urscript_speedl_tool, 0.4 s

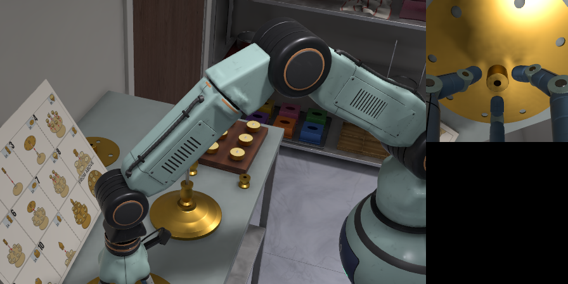R -109 869 722, 0 100 0, 21 0 -98, 41, tips 0 -29 146, 25 14 147, -24 14 147. Base. Camera 901, 3 57 82, 100 -6 0

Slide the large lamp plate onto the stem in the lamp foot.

speedl(in_tool([0.001, 0.000, 0.019, 0.00, 0.00, 0.00]), a=5)
rq_move(205)
set_thumb([0.000, 0.014, 0.002])
set_index([-0.016, -0.009, 0.000])
set_middle([0.014, -0.008, 0.000])
set_base([0.000, 0.000, 0.000])
